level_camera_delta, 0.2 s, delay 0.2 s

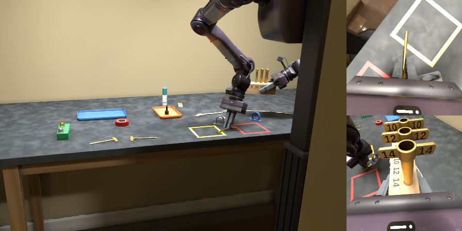R 438 402 1705, -84 53 6, 7 1 100, 50. L 251 528 1502, -28 91 -32, -75 0 67, 7. Base. Camera 543, 1 31 95, 100 -2 0

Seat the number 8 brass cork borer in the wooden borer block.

R500499500500500500490 L499482496500501499493 B500500500
